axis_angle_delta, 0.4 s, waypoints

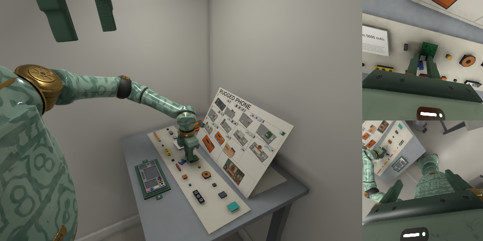R 344 54 598, 0 0 -100, 0 -100 0, 110. L 432 446 29, -1 0 -100, 48 -87 0, 22. Base. Camera 479 -217 603, -9 86 -50, 100 5 -8

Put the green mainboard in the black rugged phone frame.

right position: 0.0 0.0 -0.1; rotation: 0.46 -0.81 -0.35 0.1
left position: 0.0 0.0 0.0; rotation: -0.44 -0.68 -0.59 0.5; gripper: 1.0
base: 0.0 0.0 0.0
